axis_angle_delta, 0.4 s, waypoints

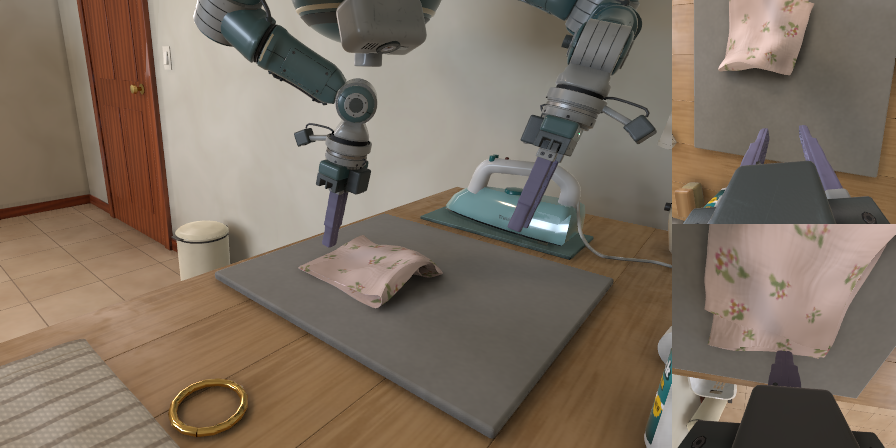R 236 -64 50, -12 -15 -98, 79 -62 0, 0. L 360 194 128, 1 -27 -96, -80 57 -17, 40. Camera 922 -82 318, -94 4 -33, 3 100 2

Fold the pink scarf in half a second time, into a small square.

right position: 4.5 -1.7 -2.0; rotation: 0.14 -0.18 -0.97 4.6
left position: -0.1 0.0 0.1; rotation: 0.23 0.97 0.00 0.1
